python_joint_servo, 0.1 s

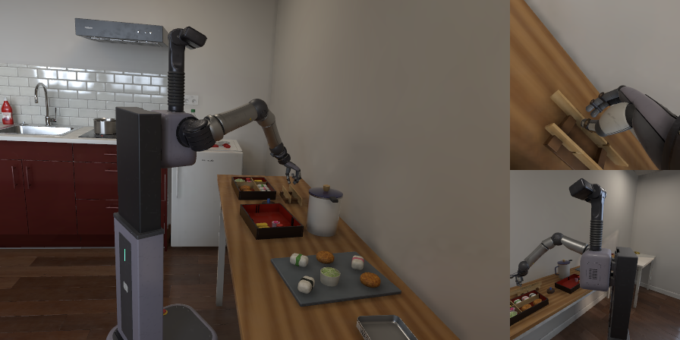R joints 115 2 20 74 97 37 -80, 635 -113 74, 0 0 -100, 86 -51 0, 12, tips 13 27 105, 20 52 106, 6 52 105, -8 34 55. Torso joints 820. Base. Camera -617 -1304 557, 63 74 -25, 77 -63 7
arm.servo_j([2.011, 0.042, 0.342, 1.297, 1.696, 0.650, -1.396])
arm.gripper.move(0.012)
arm.move_thumb(0.013, 0.027, 0.105)
arm.move_index(0.020, 0.052, 0.106)
arm.move_middle(0.006, 0.052, 0.105)
arm.move_ring(-0.008, 0.034, 0.055)
torso.move(0.820)
base.move(0.000, 0.000, 0.000)

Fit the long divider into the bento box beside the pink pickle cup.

arm.servo_j([1.962, 0.046, 0.327, 1.258, 1.680, 0.632, -1.384])
arm.move_middle(0.006, 0.051, 0.105)
